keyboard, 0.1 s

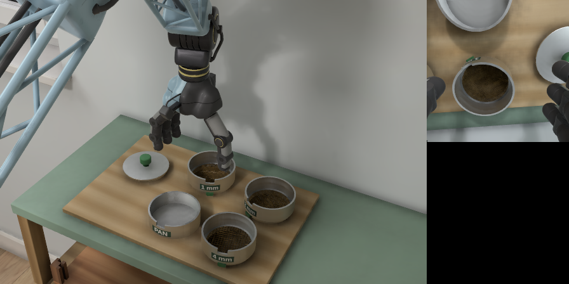R -30 712 956, -1 100 0, -81 -1 59, 127, tips 0 -78 176, 30 73 178, 0 73 178, -30 73 178. Camera 826, 1 59 81, 100 -2 0

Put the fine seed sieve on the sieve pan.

> d10 f7 w4 x5
